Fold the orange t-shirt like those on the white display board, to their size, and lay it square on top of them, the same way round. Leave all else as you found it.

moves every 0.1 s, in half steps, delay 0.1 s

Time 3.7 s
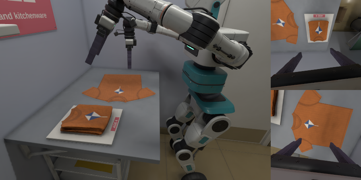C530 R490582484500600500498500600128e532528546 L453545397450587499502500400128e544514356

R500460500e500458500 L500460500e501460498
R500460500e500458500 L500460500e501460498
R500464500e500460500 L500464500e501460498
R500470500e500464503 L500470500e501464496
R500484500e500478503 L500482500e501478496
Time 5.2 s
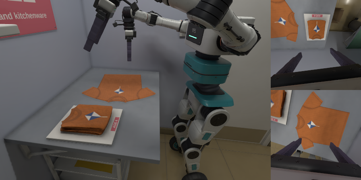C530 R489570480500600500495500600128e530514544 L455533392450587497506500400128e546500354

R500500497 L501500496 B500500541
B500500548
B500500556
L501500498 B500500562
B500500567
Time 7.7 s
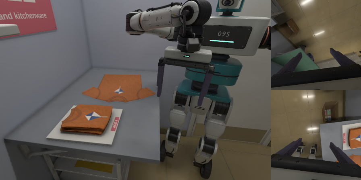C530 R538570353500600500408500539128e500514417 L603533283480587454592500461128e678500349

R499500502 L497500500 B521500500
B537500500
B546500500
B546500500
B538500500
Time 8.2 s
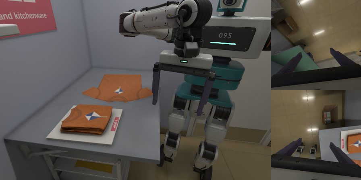C530 R531571338500600500408500539128e494514404 L596534268481587454592500461128e672500336

B522500500
B507500498
B499500493
B497500485
B499500476
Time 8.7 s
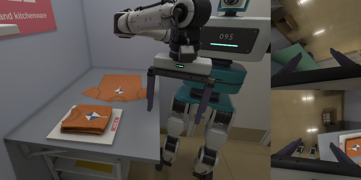C530 R527570332500600500409500541128e489514395 L590533261480587454591500460128e667500326

L497502498 B500500467
R497500500 B501500458
B500500451
L498500503500502500500 B500500444
R499500502 L497500500 B500500438
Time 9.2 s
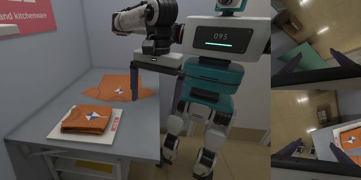C530 R512570345500600500416500554128e485514412 L564533266473587458584500446128e652500319

B501500433
B500500428
L499500502 B500500424
B500500421
B500500419
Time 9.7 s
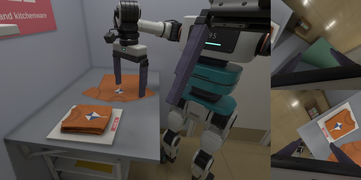C530 R492570374500600500433500575128e484514444 L521533283463587467566500425128e620500311

B500500418
B500500419
B500500420
R500500500 B500500421
B500500424
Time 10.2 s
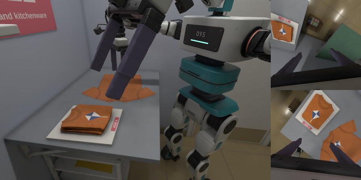C530 R479570412500600500459500591128e493514481 L479533317455587480540500409128e582500313

B500500428
B500500432
B500500437
B500500444
B500500451
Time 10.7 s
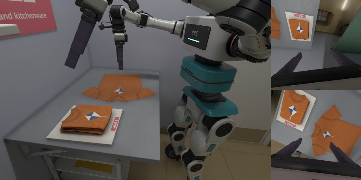C530 R478570445500600500484500599128e510514510 L453533354451587492515500401128e551500324

L501500498 B500500458
R500500497 B500500466
B500500475
L501500496 B500500483
R500500497 B500500492
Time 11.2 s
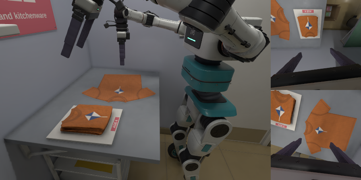C530 R480570461500600500497500600128e522514523 L444533374450587499503500400128e535500333

hold
hold
hold
hold
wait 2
R496502499499502502500
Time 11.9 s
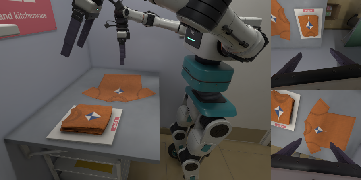C530 R481570463500600500498500600128e523514524 L443533376450587499501500400128e534500334

R490502497496506502500e497516500
R484504498495508504500e496530502
R477508501494512505500e498536506
R472510505491516506500e498542506
R467512508490522507500e498556506
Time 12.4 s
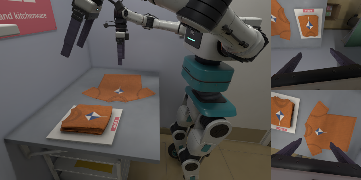C530 R477571463497600496504504600128e522519525 L443533376450587499501500400128e534500334

R461516516490528507500e501564506 Le501498498
R459520527488534506500e506566509
R458526541488538503500e510572510
R459534557489544502500e516576512
R462542574492550501500e522576514
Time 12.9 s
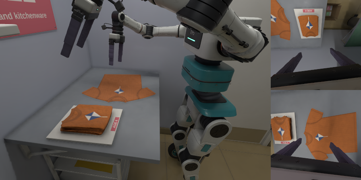C530 R467576469490599488531515594128e523536527 L443534376450587499501500400128e534500334

R469550588493554500500e528578513
R477560601495556497500e532574513
R491568612497558493500e537570514
R504572618499560492500e540566514
R518574623501558488500e542562513
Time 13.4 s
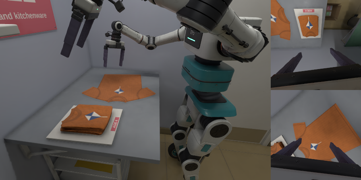C530 R460591494486598487573519565128e531557530 L443533376450587499501500400128e534500334

R530574623504556488500e542554513
R539570614507552487500e542548510
R547562603507546487500e539540508
R549554589507540487500e534532507
R545544574508532489500e529524508
